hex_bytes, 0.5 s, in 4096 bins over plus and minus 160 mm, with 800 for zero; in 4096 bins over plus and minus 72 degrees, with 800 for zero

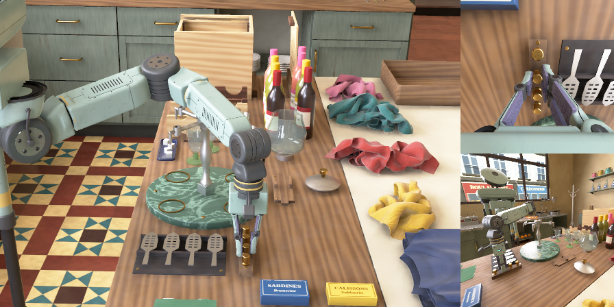R 49 815 1285, -1 100 0, -100 -1 1, 17. Base. Camera 858, 1 42 91, 100 -2 0

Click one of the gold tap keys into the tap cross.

79881452C80782A78FFFF800800800
